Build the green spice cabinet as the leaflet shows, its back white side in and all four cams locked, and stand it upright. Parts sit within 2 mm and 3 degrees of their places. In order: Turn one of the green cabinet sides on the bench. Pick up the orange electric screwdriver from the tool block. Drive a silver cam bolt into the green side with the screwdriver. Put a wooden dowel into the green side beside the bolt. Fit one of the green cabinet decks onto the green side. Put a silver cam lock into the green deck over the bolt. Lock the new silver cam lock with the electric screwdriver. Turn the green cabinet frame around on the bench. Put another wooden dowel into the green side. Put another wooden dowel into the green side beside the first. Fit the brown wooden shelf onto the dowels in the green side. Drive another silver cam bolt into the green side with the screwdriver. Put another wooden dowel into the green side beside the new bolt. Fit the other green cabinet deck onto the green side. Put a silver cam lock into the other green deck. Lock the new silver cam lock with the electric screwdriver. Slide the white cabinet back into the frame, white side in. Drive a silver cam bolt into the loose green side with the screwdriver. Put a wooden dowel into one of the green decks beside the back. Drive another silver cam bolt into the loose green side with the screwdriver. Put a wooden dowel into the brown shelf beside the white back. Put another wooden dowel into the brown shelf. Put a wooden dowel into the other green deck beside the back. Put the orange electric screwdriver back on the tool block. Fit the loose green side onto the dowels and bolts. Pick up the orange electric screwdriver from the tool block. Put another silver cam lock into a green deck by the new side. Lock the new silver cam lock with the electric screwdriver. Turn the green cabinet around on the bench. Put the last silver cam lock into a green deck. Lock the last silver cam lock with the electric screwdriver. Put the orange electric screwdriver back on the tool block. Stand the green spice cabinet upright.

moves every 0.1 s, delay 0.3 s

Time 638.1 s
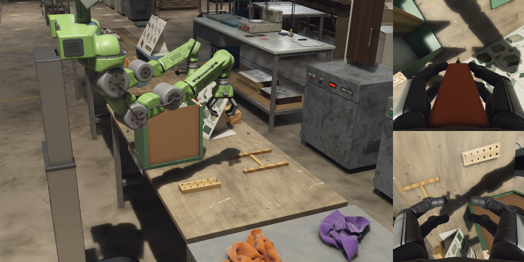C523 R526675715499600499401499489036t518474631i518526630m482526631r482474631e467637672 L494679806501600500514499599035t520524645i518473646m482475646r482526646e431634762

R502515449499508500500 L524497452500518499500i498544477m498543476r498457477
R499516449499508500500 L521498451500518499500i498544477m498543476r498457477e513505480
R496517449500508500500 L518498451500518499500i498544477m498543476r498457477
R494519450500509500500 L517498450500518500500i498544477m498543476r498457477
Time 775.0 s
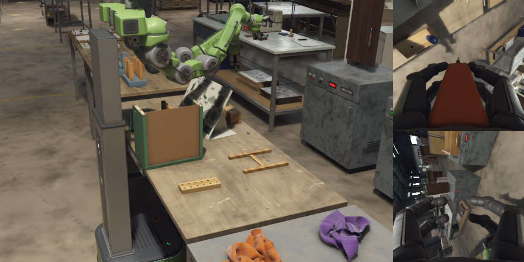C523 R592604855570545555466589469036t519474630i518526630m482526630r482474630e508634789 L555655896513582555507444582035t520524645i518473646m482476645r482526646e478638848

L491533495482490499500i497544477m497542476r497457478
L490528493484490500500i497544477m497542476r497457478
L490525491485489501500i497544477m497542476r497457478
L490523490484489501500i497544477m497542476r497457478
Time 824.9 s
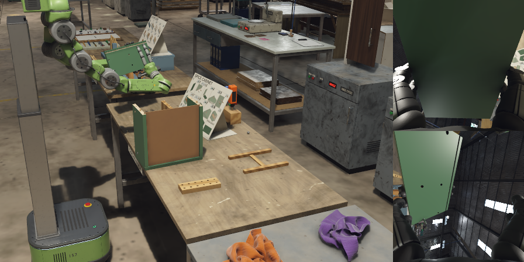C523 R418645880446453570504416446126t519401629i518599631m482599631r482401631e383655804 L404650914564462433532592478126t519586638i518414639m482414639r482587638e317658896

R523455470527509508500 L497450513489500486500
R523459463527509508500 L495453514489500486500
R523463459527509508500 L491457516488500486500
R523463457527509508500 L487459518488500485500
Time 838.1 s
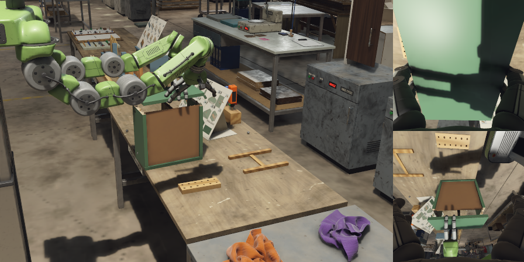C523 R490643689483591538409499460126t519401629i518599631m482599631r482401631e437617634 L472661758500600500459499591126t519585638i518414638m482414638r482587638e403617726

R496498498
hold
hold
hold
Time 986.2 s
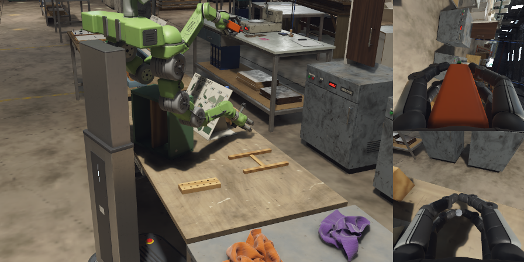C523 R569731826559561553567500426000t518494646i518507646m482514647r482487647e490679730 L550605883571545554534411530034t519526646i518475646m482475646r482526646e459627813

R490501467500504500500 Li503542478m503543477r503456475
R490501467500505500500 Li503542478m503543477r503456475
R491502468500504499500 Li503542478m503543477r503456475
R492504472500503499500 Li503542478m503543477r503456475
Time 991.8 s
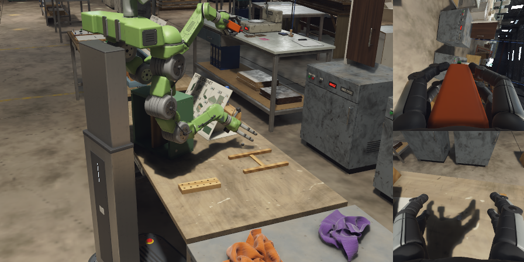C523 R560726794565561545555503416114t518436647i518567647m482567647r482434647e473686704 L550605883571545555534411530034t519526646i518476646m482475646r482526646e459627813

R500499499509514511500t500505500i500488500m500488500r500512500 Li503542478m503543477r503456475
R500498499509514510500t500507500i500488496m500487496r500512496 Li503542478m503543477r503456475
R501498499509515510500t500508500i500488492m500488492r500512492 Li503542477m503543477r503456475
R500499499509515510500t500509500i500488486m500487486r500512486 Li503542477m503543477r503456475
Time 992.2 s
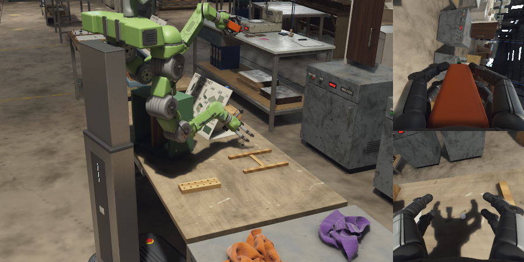C523 R560726794565565540536521409094t518444646i518553647m482553646r482447646e474686706 L550605883571545555534411530034t519526646i518476646m482475646r482526646e459627813

R500498499509514509500t500508497i500488488m500489488r500512488 Li503542478m503543477r503456475
R500498499508514509500t500509493i500489492m500490492r500511492 Li503542478m503543477r503456475
R500499499508514509500t500509490i500490497m500490497r500510497 Li503542478m503543477r503456475
R500499499508514509500t500512487i500494499m500494499r500506499 Li503542477m503543477r503456475
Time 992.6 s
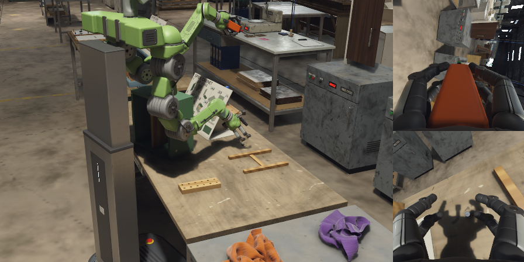C523 R560726794563569535510538408068t518453647i518537639m482536639r482463639e476686709 L550605883571545555534411530034t519526646i518476646m482475646r482526646e459627813

R500499499508514508500t500510490i500494499m500495499r500506499 Li503542477m503543477r503456475
R499499499507514508500t500508495i500495500m500495500r500505500 Li503542478m503543477r503456475
R499499499507514508500t500506499i500496500m500496500 Li503542478m503543477r503456475
R500499499508515508500t500505500r500502500 Li503542477m503543477r503456475
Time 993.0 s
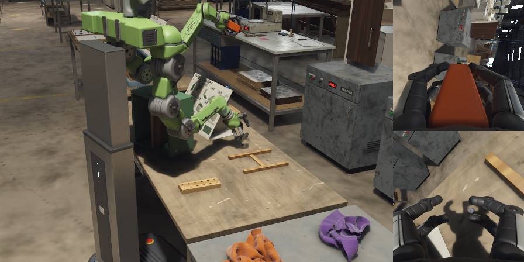C523 R561726794560574531485549414043t518466636i518525631m482525631r482475631e478685711 L550605883571545555534411530034t519526646i518476646m482475646r482526646e459627813

R500499499508515508500t500506500 Li503542477m503543477r503456475
R500498499507515508500t500503499i500497499m500497499r500503499 Li503542477m503543477r503456475
R499499498507515508500t500501500i500500499m500500499r500500499 Li503542478m503543477r503456475
R499499499507515507500t500502500i500501500m500501500r500499500 Li503542478m503543477r503456475
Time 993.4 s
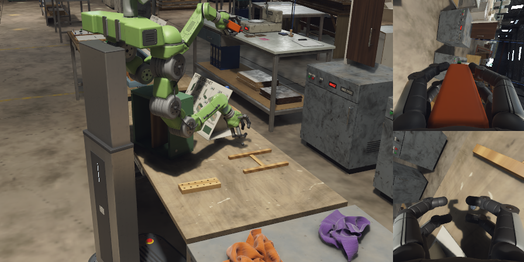C523 R561726794557577527461555426029t518475631i518520631m482520631r482480631e480684714 L550605883571545555534411530034t519526646i518476646m482475646r482526646e459627813

R499500499507515507500 Li503542477m503543477r503456475
R499499499507515507500m500501501 Li503542477m503543477r503456475
R500499499507515507500 Li503542477m503543477r503456475
R500499499507516507500 Li503542478m503543477r503456475
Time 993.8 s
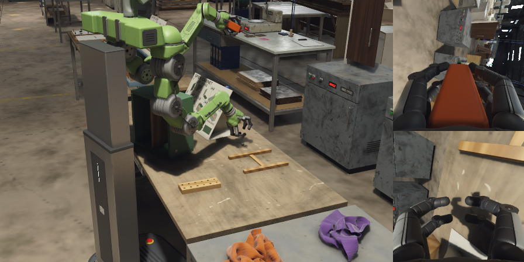C523 R561726793554581523439556444025t518478631i518519630m482519630r482481630e482683716 L550605883571545555534411530034t519526646i518476646m482475646r482526646e459627813

R499499499506517507500 Li503542478m503543477r503456475
R499499499506517507500 Li503542477m503543477r503456475
R499500500507517507500 Li503542477m503543477r503456475
R499500500507516507500 Li503542477m503543477r503456475
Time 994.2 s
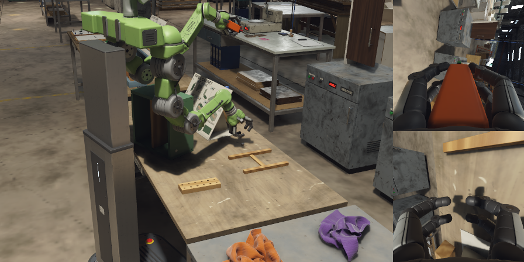C523 R561726793550584520422554467024t518480631i518520631m482520631r482480630e484682719 L550605883571545555534411530034t519526646i518476646m482475646r482526646e459627813

R498500499504511505500 Li503542477m503543477r503456475
Li503542477m503543477r503456475
R499499499 Li503542478m503543477r503456475
Li503542478m503543477r503456475
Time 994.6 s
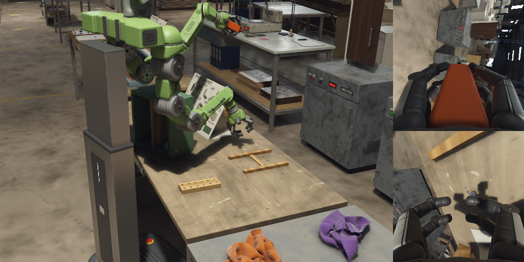C523 R560727793545588516412547494024t518480631i518520631m482520631r482480630e486681722 L550605883571545554534411530034t519526646i518476646m482475646r482526646e459627813

Li503542477m503543477r503456475
R499499499502506502500 Li503542477m503543477r503456475
R499500499505514505500 Li503542477m503543477r503456475
R499500499506518506500 Li503542477m503543477r503456475
R499499500506519506500 Li503542477m503543477r503456475
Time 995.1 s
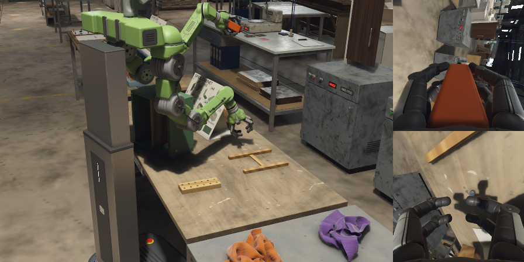C523 R560727793545588515411545498024t518480631i518520631m482520631r482480630e487681722 L550605883571545554534411530034t519526646i518476646m482475646r482526646e459627813

R499500500506519506500 Li503542477m503543477r503456475
R498500499506519507500 Li503542477m503543477r503456475
R498500499506520507500 Li503542477m503543477r503456475
R499500500506521506500 Li503542477m503543477r503456475
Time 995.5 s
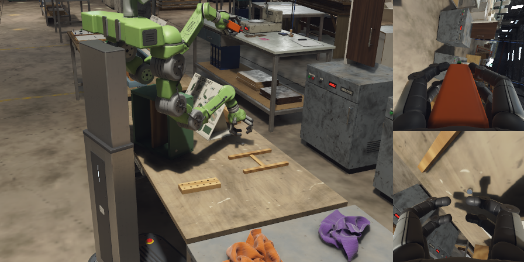C523 R560727794540591512410537524024t518480631i518520631m482520631r482480630e489680724 L550605883571545555534411530034t519526646i518476646m482475646r482526646e459627813

R498501500506521506500 Li503542477m503543477r503456475
R498501500505521506500 Li503542477m503543477r503456475
R498501499505522507500 Li503542477m503543477r503456475
R498500500505522507500 Li503542477m503543477r503456475
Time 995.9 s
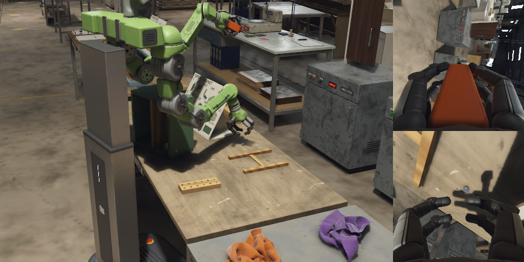C523 R559728794535593508419525553024t518480631i518520631m482520631r482480630e491678727 L550605883571545555534411530034t519526646i518476646m482475646r482526646e459627813

R498501500505522506500 Li503542477m503543477r503456475
R498500500504523506500 Li503542477m503543477r503456475
R498501500504523506500 Li503542477m503543477r503456475
R498501500504522506500 Li503542477m503543477r503456475
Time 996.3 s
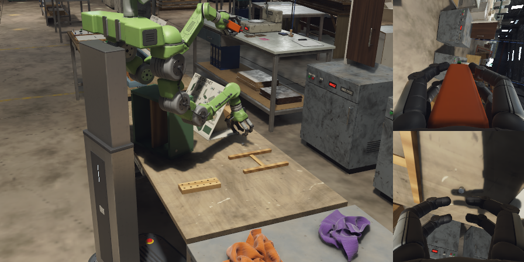C523 R558729794527596505440513579024t518480631i518520631m482520631r482480630e494677730 L550605883571545555534411530034t519526646i518476646m482475646r482526646e459627813

R497501500503522506500 Li503542477m503543477r503456475
R497501500503523505500 Li503542477m503543477r503456475
R498500500503523505500 Li503542477m503543477r503456475
R498500500502522505500 Li503542477m503543477r503456475
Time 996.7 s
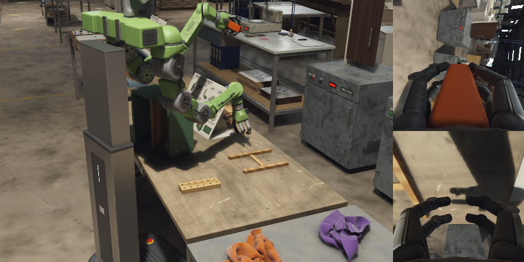C523 R558730795520598503470503595024t518480631i518520631m482520631r482480630e497675732 L550605883571545555534411530034t519526646i518476646m482475646r482526646e459627813

R497501500502522505500 Li503542477m503543477r503456475
R497501501502522505500 Li503542477m503543477r503456475
R497501500501522506500 Li503542477m503543477r503456475
R498500500501522505500 Li503542477m503543477r503456475
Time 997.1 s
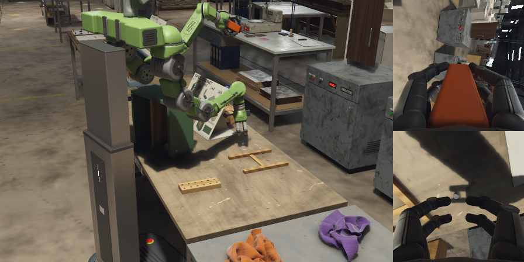C523 R557730795513599501504499600024t518480631i518520631m482520631r482480630e499673734 L550605883571545555534411530034t519526646i518476646m482475646r482526646e459627813

R498500500501521504500 Li503542477m503543477r503456475
R497500500501520504500 Li503542477m503543477r503456475
R497500500501515504500 Li503542477m503543477r503456475
R498500500501509502500 Li503542477m503543477r503456475
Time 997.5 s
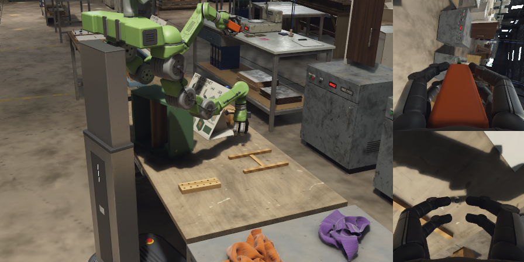C523 R556731796505600500538498593024t518480631i518520631m482520631r482480630e502671737 L550605883571545555534411530034t519526646i518476646m482475646r482526646e459627813

R499499499501504501500 Li503542477m503543477r503456475
Li503542477m503543477r503456475
R500499499500500500500 Li503542477m503543477r503456475
Li503542477m503543477r503456475
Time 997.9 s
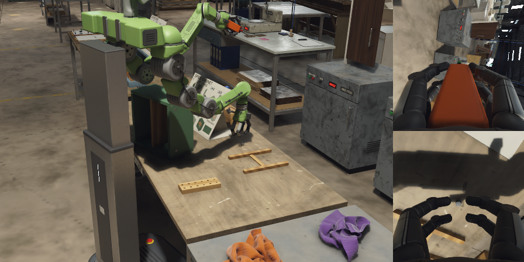C523 R555732796500600500558500581024t518480631i518520631m482520631r482480630e504670737 L550605883571545554534411530034t519526646i518476646m482475646r482526646e459627813

Li503542477m503543477r503456475
R499499498 Li503542477m503543477r503456475
Li503542477m503543477r503456475
Li503542477m503543477r503456475
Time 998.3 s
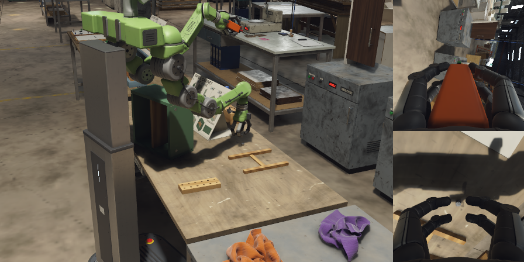C523 R555732796500600500559500581024t518480631i518520631m482520631r482480630e504670738 L550605883571545554534411530034t519526646i518476646m482475646r482526646e459627813

Li503542477m503543477r503456475
Li503542477m503543477r503456475
Li503542477m503543477r503456475
Li503542477m503543477r503456475
R498506500500501500500 Li503542477m503543477r503456475
R498514500500502500500 Li503542477m503543477r503456475
R498519500500503499500 Li503542477m503543477r503456475
R499520500 Li503542477m503543477r503456475
R499517499500501500500 Li503542477m503543477r503456475
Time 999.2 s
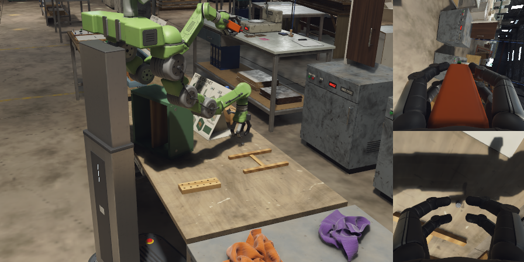C523 R555734796500600500560500580024t518480631i518520631m482520631r482480630e504670738 L550605883571545555534411530034t519526646i518476646m482475646r482526646e459627813

R499512499 Li503542477m503543477r503456475
R499506499 Li503542477m503543477r503456475
Li503542477m503543477r503456475
Li503542477m503543477r503456475
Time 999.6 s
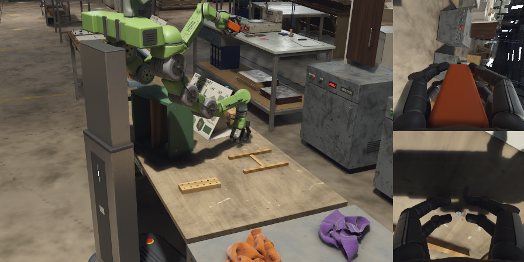C523 R555742797500600500562501579024t518480631i518520631m482520631r482480631e504671738 L550605883571545555534411530034t519526646i518476646m482475646r482526646e459627813

Li503542477m503543477r503456475
Li503542477m503543477r503456475
Li503542477m503543477r503456475
Li503542477m503543477r503456475
Li503542477m503543477r503456475
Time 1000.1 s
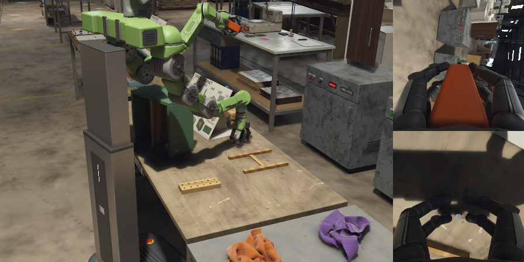C523 R555744797500600500562500579024t518480631i518520631m482520631r482480631e504671738 L550605883571545554534411530034t519526646i518476646m482475646r482526646e459627813

Li503542477m503543477r503456475
Li503542477m503543477r503456475
Li503542477m503543477r503456475
Li503542477m503543477r503456475
Li503542477m503543477r503456475
R500499498t500502500i500498500m500498500r500502500 Li503542477m503543477r503456475
Rt500505500i500495500m500495500r500505500 Li503542477m503543477r503456475
Rm500495500 Li503542477m503543477r503456475
Rt500504500i500495500m500495500r500505500 Li503542477m503543477r503456475
Ri500495500m500495500r500505500 Li503542477m503543477r503456475
Rt500503500i500495500m500495500r500505500 Li503542477m503543477r503456475
R499499499t500503500i500495500m500495500r500505500 Li503542477m503543477r503456475
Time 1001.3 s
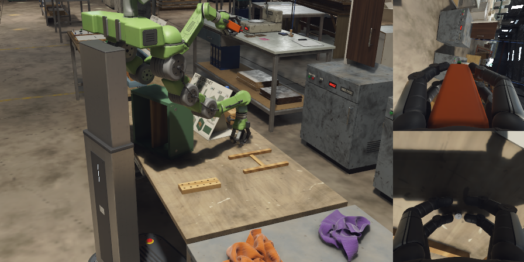C523 R555744797500600500562500579017t518484631i518517631m482517631r482483631e504671738 L550605883571545554534411530034t519526646i518476646m482475646r482526646e459627813

Rt500504500i500495500m500499500r500501500 Li503542477m503543477r503456475
Rt500504500i500495500m500500499r500500499 Li503542477m503543477r503456475
Rt500504500i500495500 Li503542477m503543477r503456475
Rt500504500i500496500 Li503542477m503543477r503456475
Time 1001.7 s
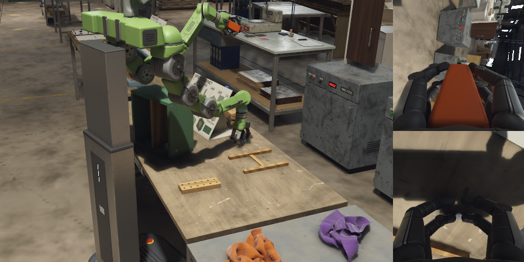C523 R555743797500600500562500579008t518488631i518511631m482513631r482487631e504671738 L550605883571545554534411530034t519526646i518476646m482475646r482526646e459627813

Rt500504500i500497500 Li503542477m503543477r503456475
Rt500500499i500498499m500499500r500501500 Li503542477m503543477r503456475
Rt500500498i500497497m500497499r500503499 Li503542477m503543477r503456475
Li503542477m503543477r503456475
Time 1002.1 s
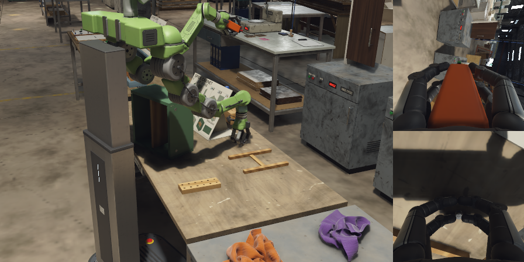C523 R555744797500600500562500579000t518492631i518506631m482513630r482487630e504671738 L550605883571545554534411530034t519526646i518476646m482475646r482526646e459627813

Rt500502499i500496498m500496499r500504499 Li503542477m503543477r503456475
Li503542477m503543477r503456475
Li503542477m503543477r503456475
Li503542477m503543477r503456475
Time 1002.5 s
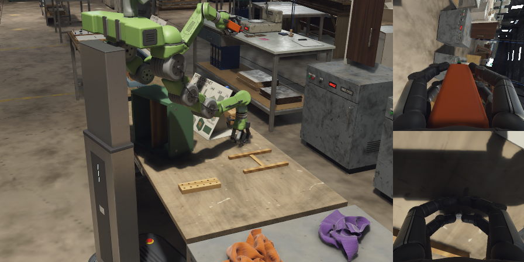C523 R555743797500600500562500579000t518492630i518505630m482512631r482488630e504671738 L550605883571545554534411530034t519526646i518476646m482475646r482526646e459627813

Rm500496498 Li503542477m503543477r503456475
R499496499 Li503542477m503543477r503456475
R499491499 Li503542477m503543477r503456475
R499482499 Li503542477m503543477r503456475
R499474498 Li503543477m503543477r503456475
R499473499 Li503543477m503543477r503456475
R499480499 Li503542477m503543477r503456475
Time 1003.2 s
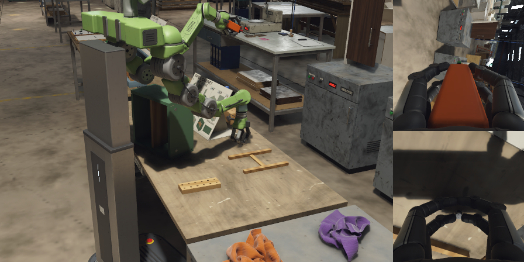C523 R555742797500600500562500579000t518492631i518505630m482512631r482488631e504671738 L550605883571545554534411530034t519526646i518476646m482475646r482526646e459627813

R500488499i500497498 Li503542477m503543477r503456475
Li503542477m503543477r503456475
R499498499 Li503543477m503543477r503456475
Rt500501499i500498499 Li503543477m503543477r503456475
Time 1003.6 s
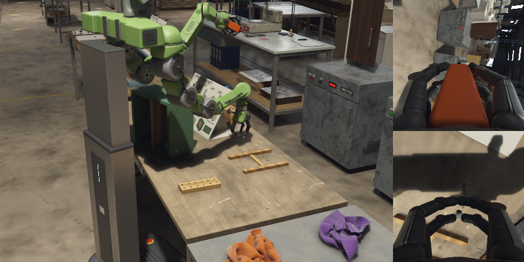C523 R555732797500600500562500579000t518492631i518505630m482512631r482488631e504670738 L550605883571545554534411530034t519526646i518476646m482475646r482526646e459627813

Li503542477m503543477r503456475
Li503542477m503543477r503456475
Li503542477m503543477r503456475
Li503543477m503543477r503456475
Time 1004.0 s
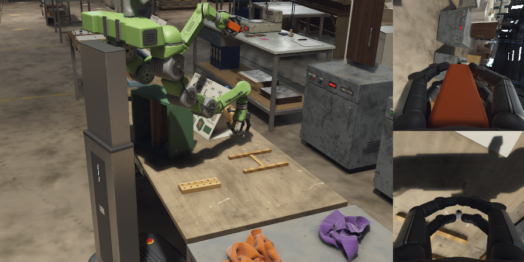C523 R555731797500600500562500579000t518492630i518505630m482512631r482488631e504670738 L550605883571545554534411530034t519526646i518476646m482475646r482526646e459627813

Li503543477m503543477r503456475
Li503542477m503543477r503456475
Li503542477m503543477r503456475
Li503542477m503543477r503456475
R500497498 L499498499i503543477m503543477r503456475
R501493497 L501499500i503543477m503543477r503456475
R504486495500501500500 L502500501i503542477m503543477r503456475
R507476491500502500500 Li503542477m503543477r503456475
R510467488500503500500 L499498499i503542477m503543477r503456475
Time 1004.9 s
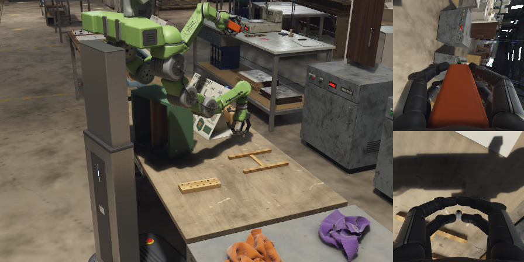C523 R555730796500600500562500579000t518492630i518505630m482512631r482488631e504670738 L551605883571545555534411530034t519526646i518476646m482475646r482526646e459627813

R513459486500503500500 Li503543477m503543477r503456475
R514455485500503500500 Li503543477m503543477r503456475
R514454484500504500500 Li503542477m503543477r503456475
R515453484499504500500 Li503542477m503543477r503456475
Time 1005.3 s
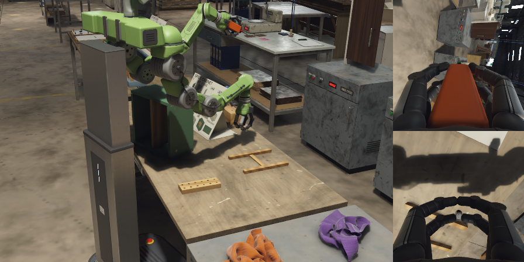C523 R559719793500600500564500576000t518492630i518505630m482512631r482488631e506668737 L551606884571545554534411530034t519526646i518476646m482475646r482526646e459626813

R515453485499504500500 Li503543477m503543477r503456475
R515453485499504500500 Li503543477m503543477r503456475
R514453484500503500500 Li503543477m503543477r503456475
R513455484500503500500 Li503542477m503543477r503456475
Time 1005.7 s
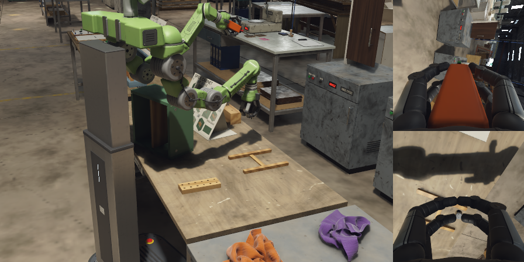C523 R566699786500600500569499573000t518492630i518505630m482512631r482488631e510660736 L551605884571545554534411530034t519526646i518476646m482475646r482526646e459626813

R512460486499503500500 Li503542477m503543477r503456475
R510465488499503500500 Li503543477m503543477r503456475
R506476492 Li503543477m503543477r503456475
R503486495500501500500 Li503543477m503543477r503456475
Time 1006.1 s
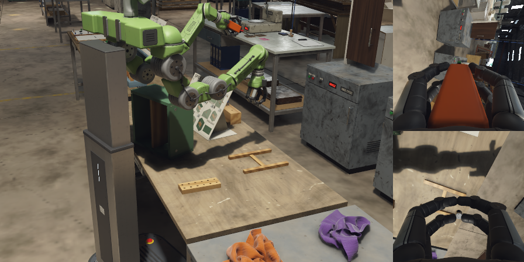C523 R572679780501600500572499569000t518492630i518505630m482512631r482488631e515646734 L551605884571545554534411530034t519526646i518476646m482475646r482526646e459626813

R500494497 Li503542477m503543477r503456475
Li503542477m503543477r503456475
Li503543477m503543477r503456475
Li503543477m503543477r503456475
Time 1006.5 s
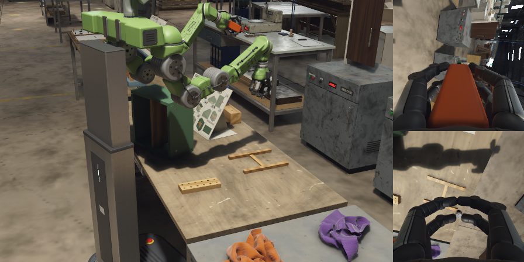C523 R575671777500600500574500567000t518492630i518505630m482512631r482488631e517636733 L551606884571545555534411530034t519526646i518476646m482475646r482526646e459626813

Li503543477m503543477r503456475
Li503542477m503543477r503456475
L499498499i503542477m503543477r503456475
R498499499 L499498500i503543477m503543477r503456475
Li503543477m503543477r503456475
Re496485497 Li503543477m503543477r503456475
L498499498i503543477m503543477r503456475
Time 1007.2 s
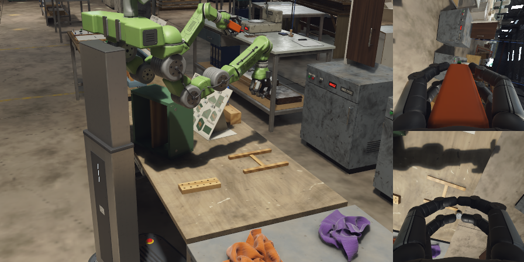C523 R575670777500600500574500567000t518492630i518505630m482512631r482488631e517636733 L552605884571545554534411530034t519526646i518476646m482475646r482526646e459626813

Li503543477m503543477r503456475
Li503542477m503543477r503456475 B499502500
Li503543477m503543477r503456475 B498506499
Li503543477m503543477r503456475 B496511498
Li503543477m503543477r503456475 B494516497
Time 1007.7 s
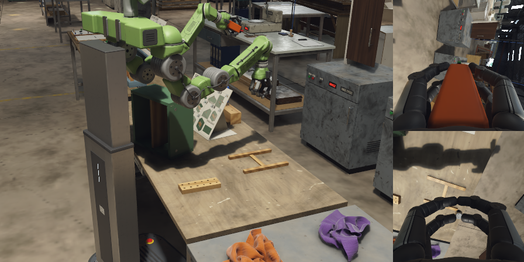C523 R575670777500600500574500567000t518492630i518505630m482512631r482488631e517636733 L552606884571545554534411530034t519526646i518476646m482475646r482526646e459626813

Li503543477m503543477r503456475 B492521496
Li503543477m503543477r503456475 B490526495
L496498501499501500500i503543477m503543477r503456475 B488531494
Li503543477m503543477r503456475 B487536493
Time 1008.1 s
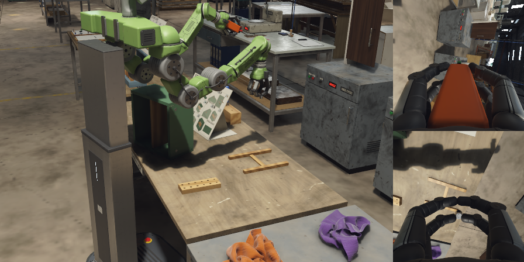C523 R572671779500600500574500567000t518492630i518505630m482512631r482488631e513636735 L549606885571545554535411529034t519526646i518476646m482475646r482526646e456626815

Li503543477m503543477r503456475 B486540492
Li503543477m503543477r503456475 B484544492
Li503543477m503543477r503456475 B482548491
Li503543477m503543477r503456475 B481551490
